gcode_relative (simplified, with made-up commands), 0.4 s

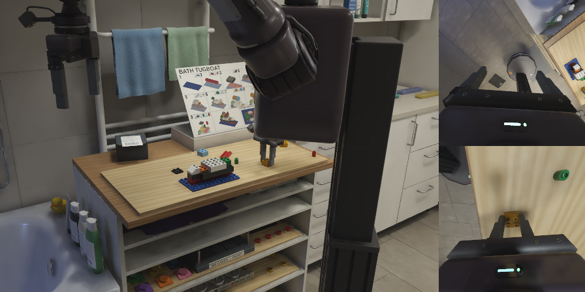R 146 -500 32, 0 0 -100, 82 -58 0, 31. L 470 208 424, 0 0 -100, 0 -100 0, 110. Base. Camera 29 937 618, 19 -92 -35, -98 -21 1

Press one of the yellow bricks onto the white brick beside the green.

T1 G91 G1 X-0.3 Y0.5 Z5.0 A0.0 B0.0 C0.0 S0.2
